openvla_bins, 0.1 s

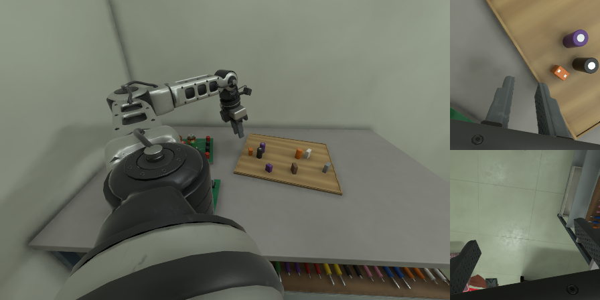R 358 126 -130, 0 84 55, -31 -52 79, 110. L 54 -68 686, 25 72 64, 46 49 -74, 26. Base. Head 72 33. Camera 408, 0 -84 -55

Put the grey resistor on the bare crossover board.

128 128 128 128 128 128 255 148 133 120 126 122 129 59 128 128 128 128 128
